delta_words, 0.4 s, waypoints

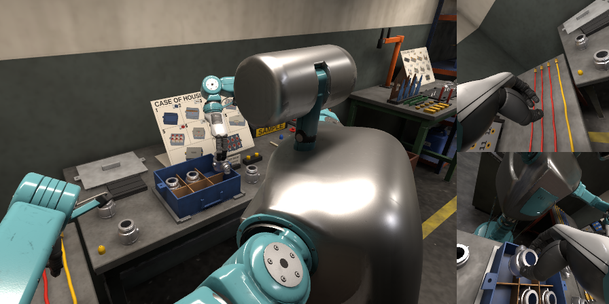R -28 449 840, 0 100 1, 16 1 -99, 36, tips 15 21 124, 21 72 125, 4 72 125. L -333 430 361, 0 100 0, 90 0 -44, 15, tips 15 -31 124, 21 -62 125, 4 -62 125. Base. Camera 1463, 0 47 88, 100 0 0

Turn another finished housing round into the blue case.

R right 3 down 46 away 1 tipnear 1 cw 2 close 15t502523494i499485496m501493498 L right 0 open 1t500500500i500501500m500501500 B500500500
